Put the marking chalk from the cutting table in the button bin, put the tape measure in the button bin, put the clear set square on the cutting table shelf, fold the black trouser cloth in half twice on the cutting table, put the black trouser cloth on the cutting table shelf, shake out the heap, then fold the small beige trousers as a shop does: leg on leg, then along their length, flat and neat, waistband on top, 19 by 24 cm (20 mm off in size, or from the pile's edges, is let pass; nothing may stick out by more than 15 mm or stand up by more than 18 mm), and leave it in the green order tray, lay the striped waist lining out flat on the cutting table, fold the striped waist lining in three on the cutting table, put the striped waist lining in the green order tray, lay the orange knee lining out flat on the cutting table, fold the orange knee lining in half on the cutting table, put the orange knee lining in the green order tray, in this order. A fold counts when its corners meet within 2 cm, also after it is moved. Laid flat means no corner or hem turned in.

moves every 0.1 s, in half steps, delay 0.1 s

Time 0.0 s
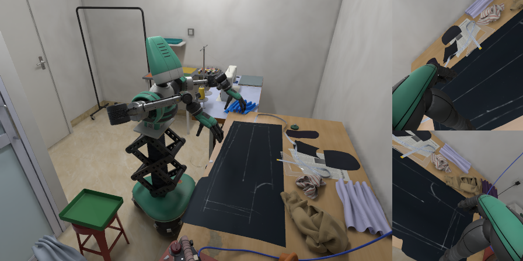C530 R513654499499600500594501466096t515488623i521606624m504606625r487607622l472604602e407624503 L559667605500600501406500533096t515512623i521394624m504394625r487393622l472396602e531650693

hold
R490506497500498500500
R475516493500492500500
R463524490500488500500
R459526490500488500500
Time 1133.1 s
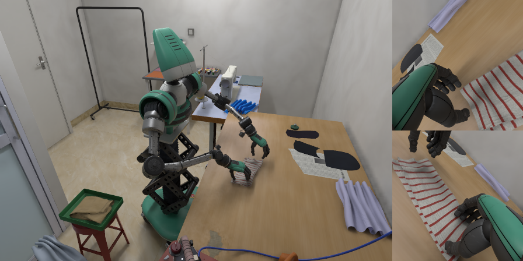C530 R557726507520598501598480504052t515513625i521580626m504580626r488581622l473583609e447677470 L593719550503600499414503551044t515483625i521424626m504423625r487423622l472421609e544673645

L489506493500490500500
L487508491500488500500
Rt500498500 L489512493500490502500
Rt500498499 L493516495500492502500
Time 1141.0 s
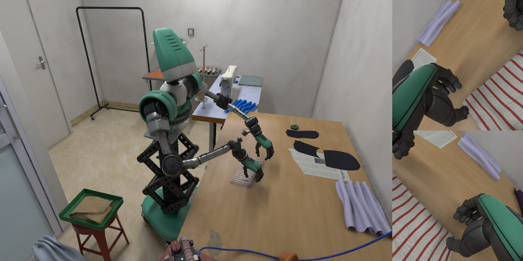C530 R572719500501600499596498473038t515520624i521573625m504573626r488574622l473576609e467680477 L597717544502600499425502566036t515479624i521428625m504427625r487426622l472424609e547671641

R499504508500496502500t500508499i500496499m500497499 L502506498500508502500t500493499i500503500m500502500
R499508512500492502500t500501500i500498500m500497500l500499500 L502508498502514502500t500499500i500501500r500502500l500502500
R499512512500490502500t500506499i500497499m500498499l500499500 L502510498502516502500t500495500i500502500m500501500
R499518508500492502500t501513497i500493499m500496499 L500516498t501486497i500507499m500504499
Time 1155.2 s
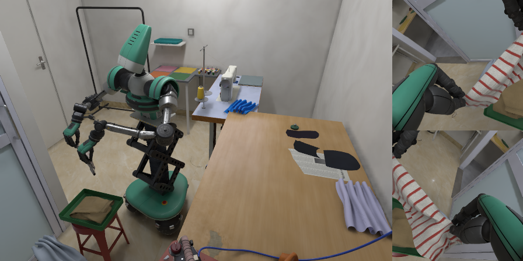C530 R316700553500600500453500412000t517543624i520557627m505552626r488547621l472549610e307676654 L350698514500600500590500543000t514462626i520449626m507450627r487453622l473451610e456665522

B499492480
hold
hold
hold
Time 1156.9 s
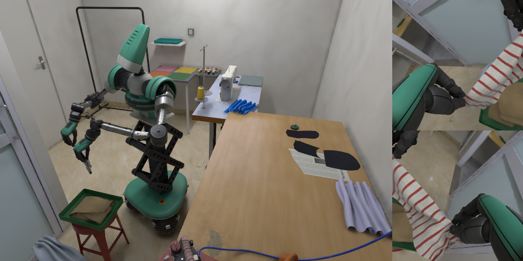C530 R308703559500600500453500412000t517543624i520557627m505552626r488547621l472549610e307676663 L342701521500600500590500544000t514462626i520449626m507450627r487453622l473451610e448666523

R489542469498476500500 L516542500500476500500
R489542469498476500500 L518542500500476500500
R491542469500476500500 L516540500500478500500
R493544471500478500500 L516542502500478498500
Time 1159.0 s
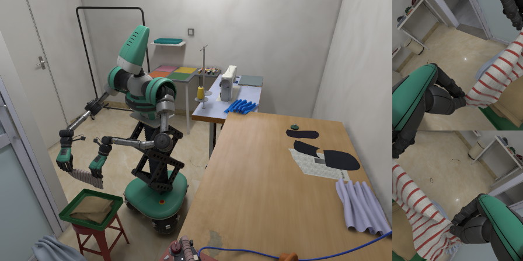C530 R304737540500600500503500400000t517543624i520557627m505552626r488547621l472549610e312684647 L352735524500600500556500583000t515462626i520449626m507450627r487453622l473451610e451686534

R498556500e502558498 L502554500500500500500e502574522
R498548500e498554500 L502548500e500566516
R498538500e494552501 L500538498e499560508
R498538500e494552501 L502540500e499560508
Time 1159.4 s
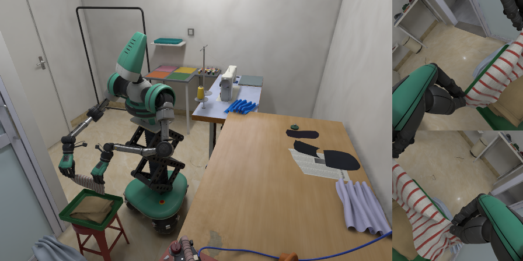C530 R304749540501600501503501400000t517543624i520557627m505552626r488547621l472549610e312696647 L352747524501600501556499583000t515462626i520449626m507450627r487453622l473451610e452701539

R498540500e494552501 L502538498e499560508
R498540500e494552501 L502538498e499560508
R498538502e492552501 L500538500e497560508
R498538502e492552501 L500536500e497560508
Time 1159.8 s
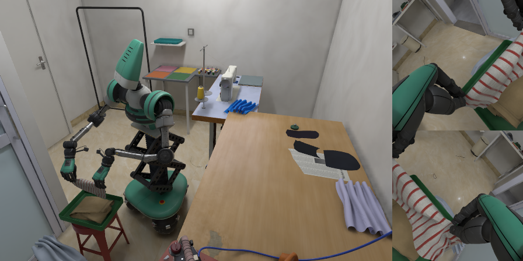C530 R304758540501600501503501400000t517543624i520557627m505552626r488547621l472549610e311707647 L352756524501600501556499583000t515462626i520449626m507450627r487453622l473451610e452714540

R498538500e494554501 L502538500e497562510
R498538500e494554499 L502538498e497562510
R498538500e492554501 L502538498e495564513
R496534500e492554501 L500532498e493564513
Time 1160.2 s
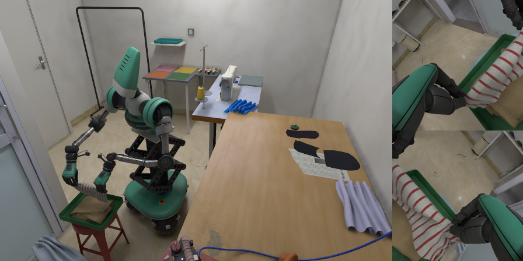C530 R304767540501600501503501400000t517543624i520557627m505552626r488547621l472549610e310719648 L352765524501600501556499583000t515462626i520449626m507450627r487453622l473451610e451728543

R496528500e490554499 L500528498e494566515
R498518498498500502500e488550499 L500518498e492564515
R498504498e492530499 L502506498498500500500e492544521
R496494500e498508500 L502496498e496518519
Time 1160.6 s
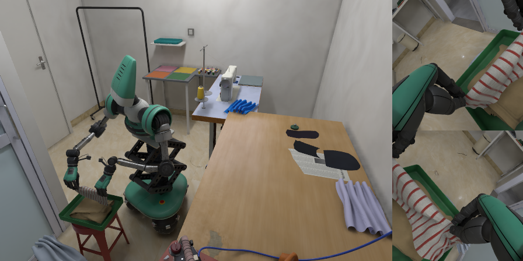C530 R304774540501600500503500400000t517543624i520557627m505552626r488547621l472549610e308731648 L352772524500600501557499582000t515462626i520449626m507450627r487453622l473451610e450741546

hold
R500500502 L502500500
hold
hold
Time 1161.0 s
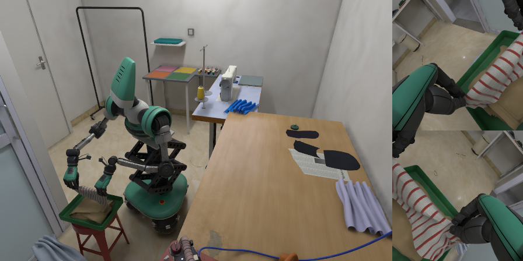C530 R304773540500600500503500400000t517543624i520557627m505552626r488547621l472549610e307732648 L352771524500600500556500583000t515462626i520449626m507450627r487453622l473451610e449744548

hold
hold
R501504506 L505504506
R503508512 L505510510
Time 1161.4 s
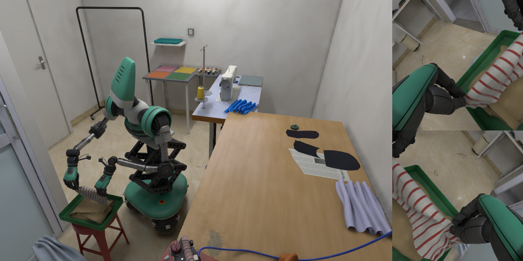C530 R304773540500600500503500400000t517543624i520557627m505552626r488547621l472549610e307732648 L352771524500600500556500583000t515462626i520449626m507450627r487453622l473451610e449744548

R504514520 L508514515
R506516523 L510518521
R509518525 L513518525
R509518525 L512518523
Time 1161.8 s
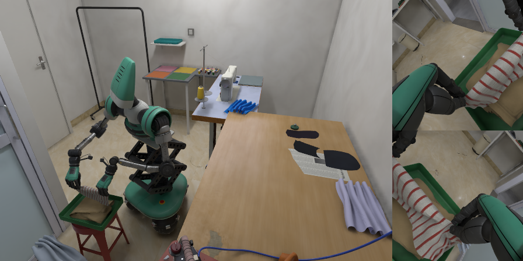C530 R305775543500600500503500400000t517543624i520557627m505552626r488547621l472549610e308732651 L353774527500600500556500583000t515462626i520449626m507450627r487453622l473451610e451744550

R509520525 L510520523
R506522523 L510522519
R503526514 L507526509
R498528502 L502530500
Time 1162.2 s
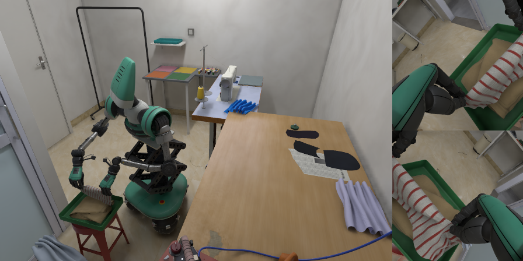C530 R307779548500600500503500400000t517543624i520557627m505552626r488547621l472549610e309732656 L355778531500600500556500583000t515462626i520449626m507450627r487453622l473451610e454745553

R495526490 L499528488
R492522483 L496524480
R492520477 L493520475
R491518475 L493518473
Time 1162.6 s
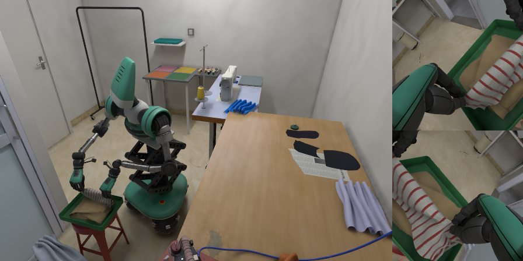C530 R307785547501600500503500400000t517543624i520557627m505552626r488547621l472549610e310734655 L355783530500600500556500583000t515462626i520449626m507450627r487453622l473451610e454745553

R489518475 L493518473
R489518475 L493520475
R490520477 L493522475
R492520477 L495520476
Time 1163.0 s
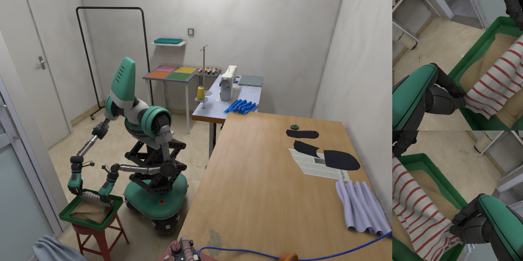C530 R305789542500600500503500400000t517543624i520557627m505552626r488547621l472549610e311735649 L353787524500600500556500583000t515462626i520449626m507450627r487453622l473451610e452745552

R492516481 L496516480
R495512486 L496512484
R495506492
hold
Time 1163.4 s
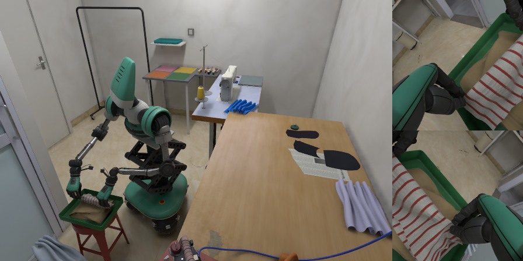C530 R304792538500600500503500400000t517543624i520557627m505552626r488547621l472549610e312735645 L352790520500600500556500583000t515462626i520449626m507450627r487453622l473451610e451745551

hold
hold
R498504498 L502506496
R495508494 L499510492
R493512491 L497512488
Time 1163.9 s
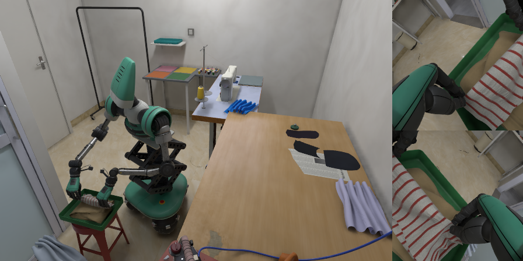C530 R303793537500600500503500400000t517543624i520557627m505552626r488547621l472549610e312735644 L351791520500600500556500583000t515462626i520449626m507450627r487453622l473451610e451744551

R491514487 L495514486
R490516485 L494518485
R490518485 L494518483
R491518487 L494518485e493498489
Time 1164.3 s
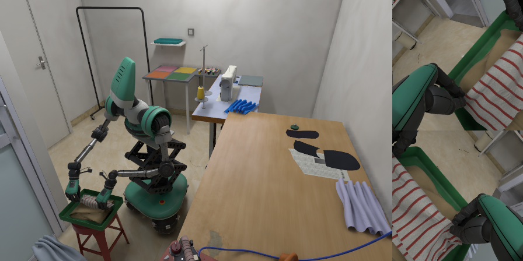C530 R302796534500600500503500400000t517543624i520557627m505552626r488547621l472549610e313736640 L350794517500600500556500583000t515462626i520449626m507450627r487453622l473451610e449745550

R493518489 L495520486
R493520489 L495522488
R491520491 L495520490
R493516493 L495516492
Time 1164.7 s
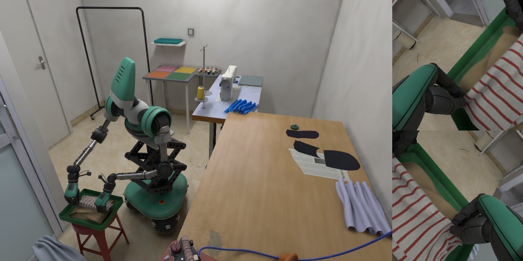C530 R301800532500600500503500400000t517543624i520557627m505552626r488547621l472549610e314736637 L348798514500600500556500583000t515462626i520449626m507450627r487453622l473451610e447745549

R493512495 L497512494
L500506496
hold
hold
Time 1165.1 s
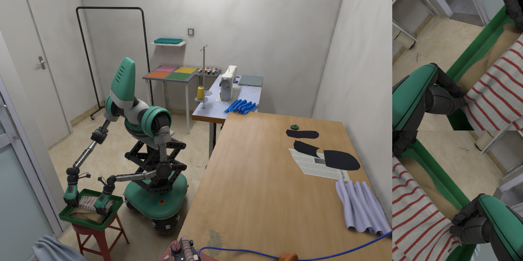C530 R300803531500600500503500400000t517543624i520557627m505552626r488547621l472549610e315736635 L348801513500600500556500583000t515462626i520449626m507450627r487453622l473451610e446745549

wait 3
R498500498t501524488i499480492m500493495r500502501l500502500 L500500498t503469487i499514494m498510494r500498500l499498500
R500500496t499509495i500492497m499502498r499509501l499507501 L500500496t502485494i500502498m498499497r500492500l498491501
R500498496t498490499i502506498m499512499r500516501l499516500 L499500494t501505498i501489500m498487499r499482500l499484501
R500498496t498483500i503511499m499515500r500517500l500517500 L499500494t501513499i502486499m500484499r500485500l500482500
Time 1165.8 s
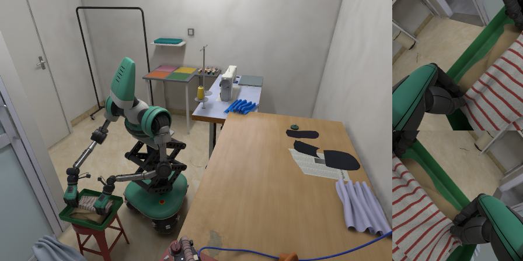C530 R300803530500600500503500400000t517543624i518557627m505552625r487550622l472551610e315736634 L347801513500600500556500583000t514461625i519447626m504449627r487451622l472449610e445745549

R499498494t498481501i502514499m500514500r501512500 L498500496t500516500i501486499m500486499r501492499l501489499
R501500494t499488501i500508500m500507501r500507499l501507499 L496500496t500511500i501491499m500492499r501494500l501494499
R501500494t500497500m500502500 Lt500503500i500497500m500498500r500495500l501497499
R502498496i500498500 L498498496
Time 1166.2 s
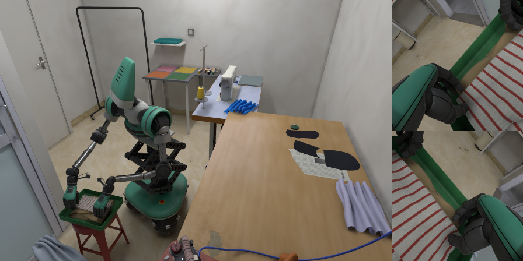C530 R299803529500600500503500400028t515525624i521569626m504568625r488567622l472568610e315736633 L347801512500600500556500583027t515474624i521432625m504432625r488436621l472432609e445744548

R502498496 L498498496l500499500
R500500496i500499500 L498498496i500501500
R500500496
hold
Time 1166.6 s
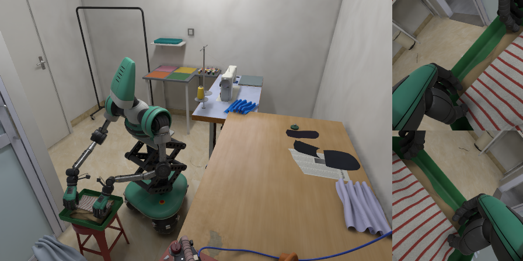C530 R300803528500600500503500400026t515526624i521567626m504568625r487568621l472570609e315736632 L346801511500600500556500583027t515474624i521432625m504433625r487432621l472430609e444744548

hold
hold
R500492502 L500492502
R500482504 L500482502
R501470506 L502472504
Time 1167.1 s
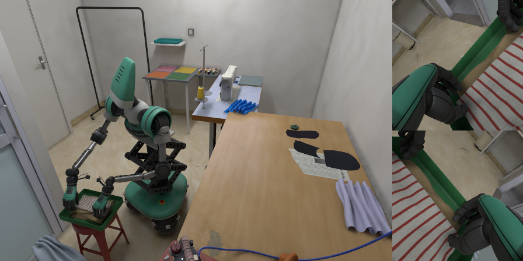C530 R300802528500600500503500400026t515526624i521567626m504568625r487568621l472570609e315735632 L346801511500600500556500583026t515474624i521432625m504433625r487432621l472430609e444744548

R503464506 L502466504
R503462508 L503464508
R503464512 L503464512
R506466515 L506464515
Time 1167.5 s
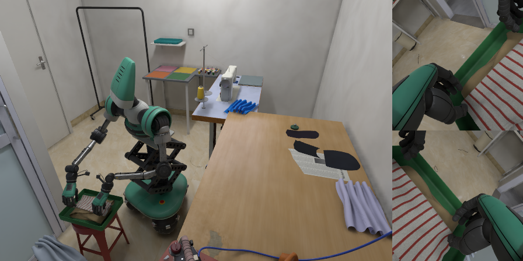C530 R300796529500600500503500400026t515526624i521567626m504568625r487568621l472570609e313735635 L347794512500600500556500583026t515474624i521433625m504433625r487432621l472430609e445744548

R506466517 L506464517
R506466519 L506466519
R506468517 L506468517e506496495
R506474515 L505474514
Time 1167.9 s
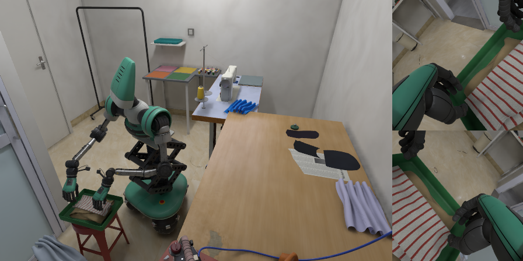C530 R301789532500600500503500400026t515526624i521567626m504568625r487568621l472570609e311734640 L348787515500600500556500583026t515474624i521433625m504433625r487432621l472430609e447744548

R503480510 L503480510
R503490506
L500496502
hold
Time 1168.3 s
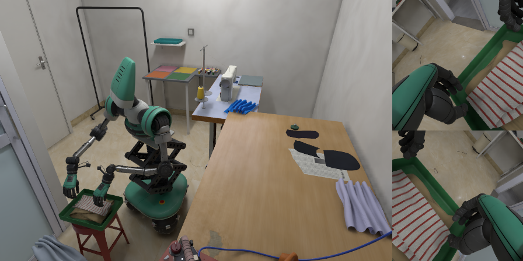C530 R302784535500600500503500400026t515526624i521567626m504568625r487568621l472570609e310734643 L349783518500600500556500583026t515474624i521433625m504433625r487432621l472430609e448744547

hold
R500504504496502500500 L503506508
R503510508494502501500 L505512514500498500500
R503518512490504501500 L508518523500496500500
R503522512486506501500 L509520529500494500500
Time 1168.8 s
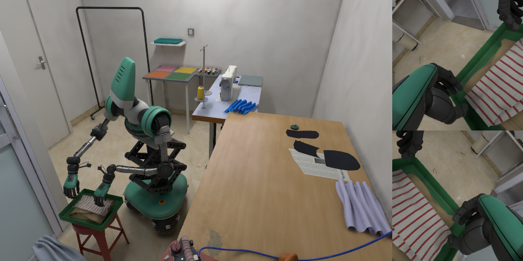C530 R302785536500600498502498400026t515526624i521567626m504568625r487568621l472570609e311734644 L349784519500600500556500583026t515474624i521433625m504433625r487432621l472430609e448744548

R506524515486506499500 L511524531500494500500
R506522515484506500500 L511524531500494500500
R506524515484508500500 L511526531500494500500
R506526515486508499500 L511526531500492500500
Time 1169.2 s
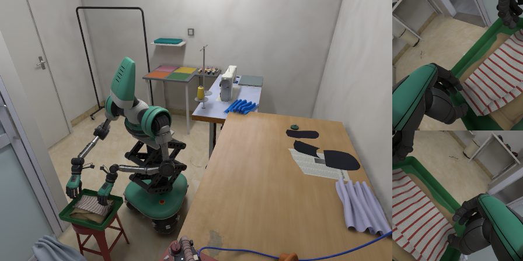C530 R303790538499599487498487401026t515526624i521567626m504568625r487568621l472570609e314737651 L352789526500600500552500585026t515474624i521433625m504433625r487432621l472430609e450745553

R505526514486506501500 L511526531500494500500
R505528514488504501500 L509528527500494500500
R503532510492504501500 L506534517
R500536502 L503538506
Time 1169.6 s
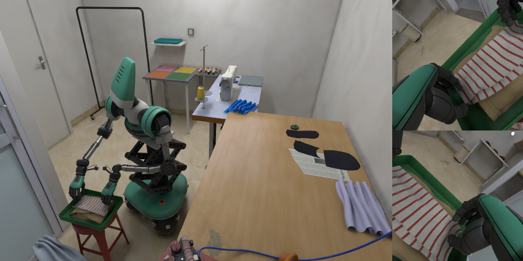C530 R305796541498597477493477403026t515526624i521567626m504568625r487568621l472570609e318739657 L354795532500600500548500588026t515474624i521433625m504433625r487432621l472430609e452747558

R500532500500500500500 L502532500
R502522500 L500524500
R500510500
hold
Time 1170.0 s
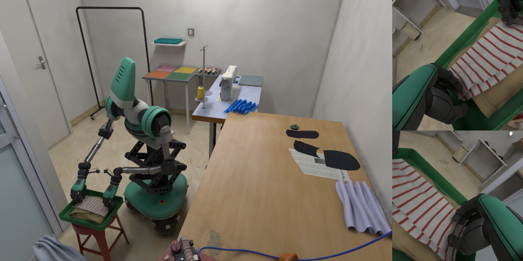C530 R305802541498597476493476403026t515526624i521567626m504568625r487568621l472570609e320740657 L354801532500600500548500588026t515474624i521433625m504433625r487432621l472430609e452747559

L500498500e501498492
hold
hold
R500500500 L502500500
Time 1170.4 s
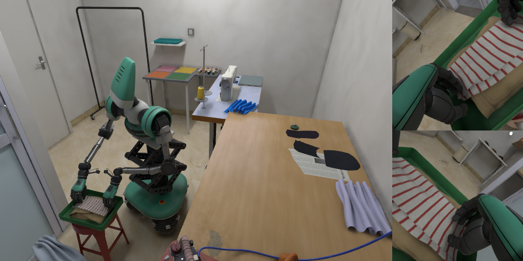C530 R305803541498597476493476403026t515526624i521567626m504568625r487568621l472570609e320740656 L354802533500600500548500588026t515474624i521433625m504433625r487432621l472430609e452747558

R500502500 L502502500
R502504500 L500506500
hold
R500502500
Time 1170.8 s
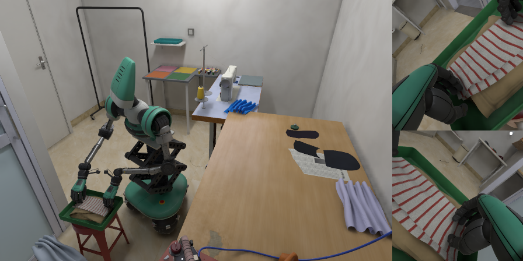C530 R305803541498597476493476403026t515526624i521567626m504568625r487568621l472570609e320740656 L354802533500600500548500588026t515474624i521433625m504433625r487432621l472430609e452747558

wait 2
R500502500 L500502500
R500504500 L500504500
L500504500
hold
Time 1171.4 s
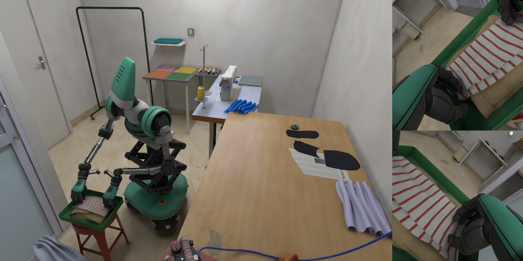C530 R305804541498597476493476403026t515526624i521567626m504568625r487568621l472570609e320740656 L354803533500600500548500588026t515474624i521433625m504433625r487432621l472430609e452747558

R500500500
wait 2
R500502500 L500502500
R500504500 L500504500
L500504502
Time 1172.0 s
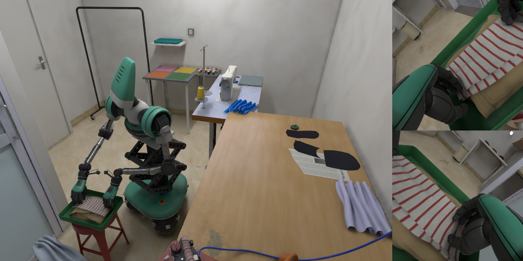C530 R305805541498597476493476403026t515526624i521567626m504568625r487568621l472570609e320740656 L354804532500600500548500588026t515474624i521433625m504433625r487432621l472430609e452747559

hold
hold
hold
R500502500 L500502500
R500506500 L500504500
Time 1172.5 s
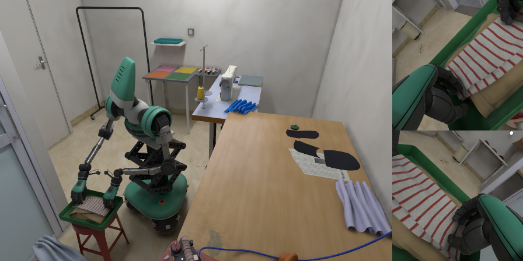C530 R305805541498597476493476403026t515526624i521567626m504568625r487568621l472570609e320740656 L354804533500600500548500588026t515474624i521433625m504433625r487432621l472430609e452747559

L500504500
Li500500501
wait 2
R500500502 L500502500
L500504500
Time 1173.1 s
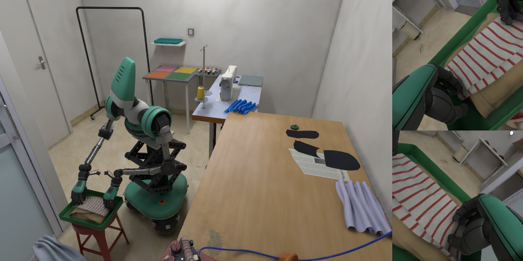C530 R305806541498597476493476403026t515526624i521567626m504568625r487568621l472570609e320740655 L354805533500600500548500588026t515474624i521433626m504433625r487432621l472430609e452747559

L500504500
Li500500499
hold
Li500499499
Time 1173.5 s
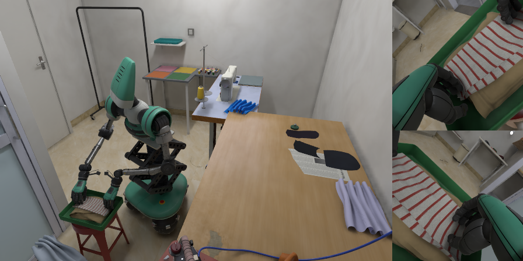C530 R305806541498597476493476403026t515526624i521567626m504568625r487568621l472570609e320740655 L354806533500600500548500588026t515474624i521433625m504433625r487432621l472430609e451747559

Li500499500
R500496500 L502498502
R500492502 L502496502
R502494504
R503496506 L500498502
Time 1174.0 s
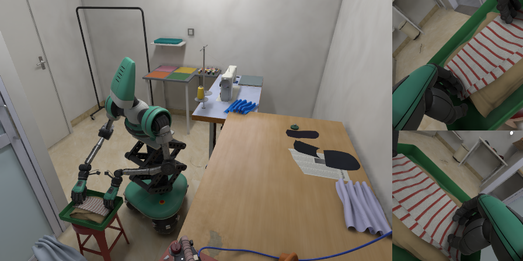C530 R305805541498597476493476403026t515526624i521567626m504568625r487568621l472570609e320740656 L354805533500600500548500588026t515474624i521432625m504433625r487432621l472430609e452747559

R503498508 L500498504
R503500508 L501498506
R503500506
hold
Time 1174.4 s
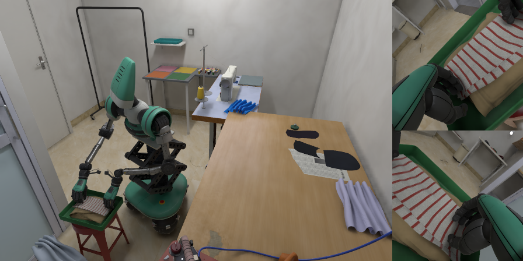C530 R305805543498597476493476403026t515526624i521567626m504568625r487568621l472570609e320740657 L355805533500600500548500588026t515474624i521432625m504433625r487432621l472430609e452747559

hold
Li500500501
hold
R500498500 L500496500
R500490500 L500488500i500501500
R500478500 L500478498
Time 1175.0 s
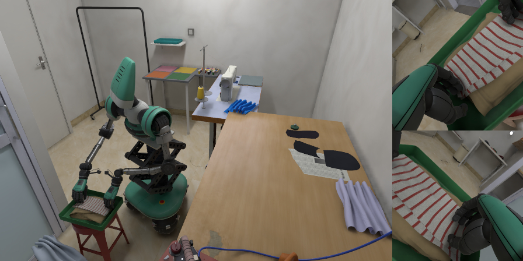C530 R305805543498597476493476403026t515526624i521567626m504568625r487568621l472570609e320740658 L354805534500600500548500588026t515474624i521432626m504433625r487432621l472430609e452747559

R500466498502500500500 L499466494
R498458496504498500500 L499456490500502500500i500500499
R493456491508496501500 L496456480500506500500
R493460489512496501500 L493458473500508500500
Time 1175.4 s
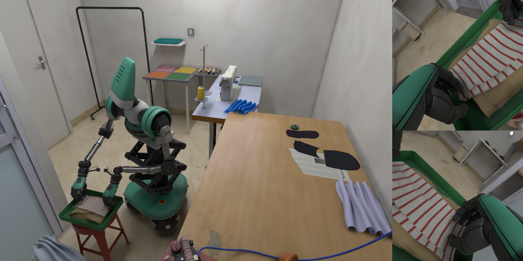C530 R305800543498597477493477403026t515526624i521567626m504568625r487568621l472570609e319739658 L354799533500600500548500588026t515474624i521433626m504433625r487432621l472430609e452747558

R493462487514496499500 L493460469500508500500
R493462489516494498500 L493460469500506500500e495492470
R491460487516494498500 L493460471500506500500
R491462487514496501500 L491462471500508500500
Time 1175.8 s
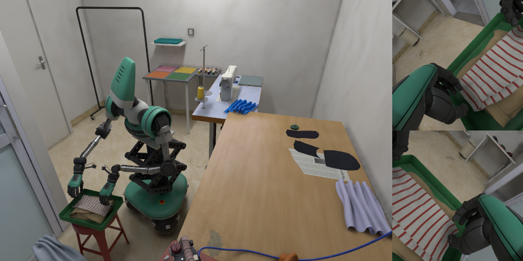C530 R303790541499599487497487401026t515526624i521567626m504568625r487568621l472570609e314737654 L353789527500600500553500585026t515474624i521433625m504433625r487432621l472430609e452745553

R495468490512496501500 L491468475
R497478494510496499500 L496476482500504500500
R498488496 L499486492
hold
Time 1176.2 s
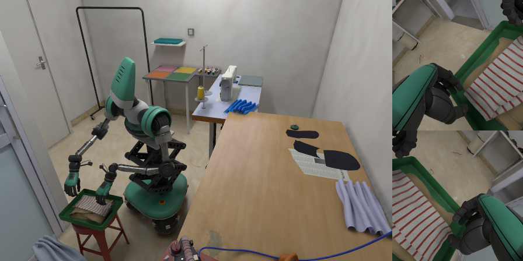C530 R302784539500600496500496400026t515526624i521567626m504568625r487568621l472570609e311735648 L351783522500600500556500583026t515474624i521433625m504433625r487432621l472430609e450744549

hold
L500500500
R500496500500502500500t500497500i500503500m500503500r500503500l500504500 L500498498t500503500i500497500m500497500r500497500l500497500
R498480498498508500500t500492500i500508500m500507500r500508500l500508500 L501482494498502500500t500508500i500492500m500492500r500492500l500492500
R494460497496514500500m500507500 L503460488498506502500t500507500r500493500
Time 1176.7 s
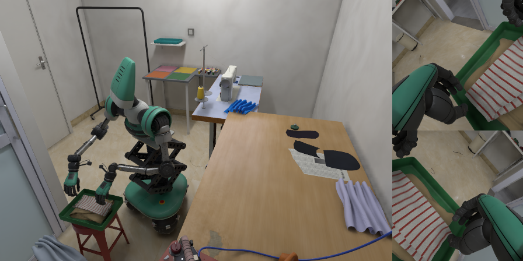C530 R302783539500600497499497400027t515526624i521568626m504568625r487569621l472570609e311734648 L351782521500600500557500582027t515474624i521432625m504432625r487431621l472430609e450744549

R491434495494522503500 L506436477496508504500
R489414491494528503500 L505418471494510505500
R489406491492530501500 L507410469494510505500e506478461
R487406491492532501500 L505408469494512505500
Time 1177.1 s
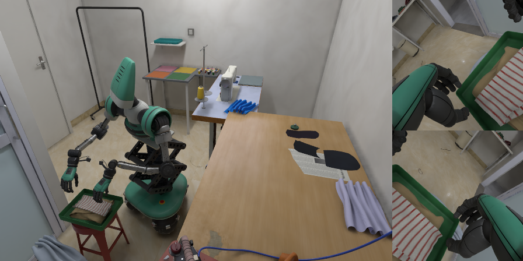C530 R300770537498600493484493401041t515519624i521575626m504575625r487576621l472577609e310734648 L352770517498600497561504579041t515481624i521425625m504425625r487424622l472422609e452742544

R487406491492532501500 L507410469494512505500
R489406489494532503500 L507410469494512505500
R489408489492532503500 L507410467494512505500
R489408489492534505500 L506412465492512505500
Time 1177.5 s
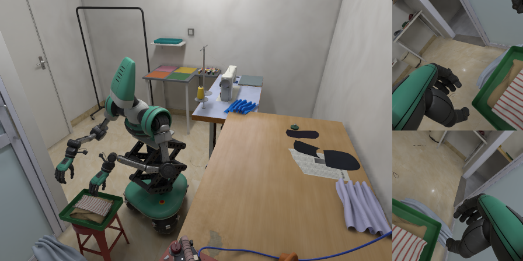C530 R297750535495599489462487408042t515518624i521575626m504575625r487576621l472577609e310734643 L353750510494600494568509573041t515481624i521425625m504425625r487424622l472422609e452737536

R489410489492534505500e493484448 L506414465495512507500
R489410487493536507500 L506414465495512507500
R489412489493536507500 L506414465495512507500
R489414489492534505500 L507416467495512507500
